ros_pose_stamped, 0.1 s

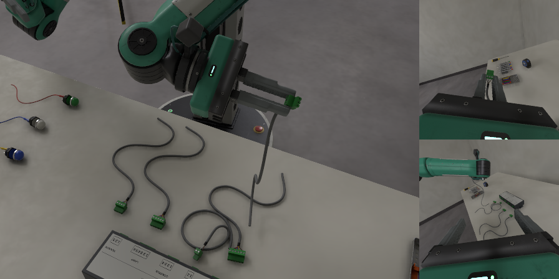R 593 -125 321, 45 84 -31, 85 -51 -15, 110. L 753 347 317, 0 98 -18, 85 -10 -51, 14. Camera 1200 374 695, -66 -20 -72, -29 96 0
right_pose: {position: {x: 0.5933, y: -0.1247, z: 0.3205}, orientation: {x: -0.725, y: -0.359, z: -0.478, w: 0.343}}
right_gripper: {position: 0.1100}
left_pose: {position: {x: 0.7527, y: 0.3467, z: 0.3173}, orientation: {x: -0.671, y: -0.374, z: -0.314, w: 0.558}}
left_gripper: {position: 0.0140}

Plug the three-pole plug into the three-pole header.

right_pose: {position: {x: 0.5933, y: -0.1246, z: 0.3205}, orientation: {x: -0.725, y: -0.359, z: -0.478, w: 0.343}}
left_pose: {position: {x: 0.7527, y: 0.3468, z: 0.3173}, orientation: {x: -0.671, y: -0.374, z: -0.314, w: 0.558}}
left_gripper: {position: 0.0000}
